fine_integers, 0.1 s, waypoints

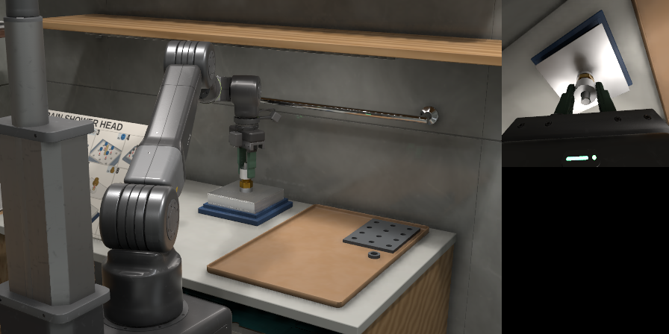R 747 226 110, 0 0 -100, -41 -91 0, 34. Base. Camera -892 -849 677, 81 52 -27, 55 -84 1
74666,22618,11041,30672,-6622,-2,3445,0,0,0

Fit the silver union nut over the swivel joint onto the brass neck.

74602,22594,10863,28354,-13413,-22,34,4,3,7
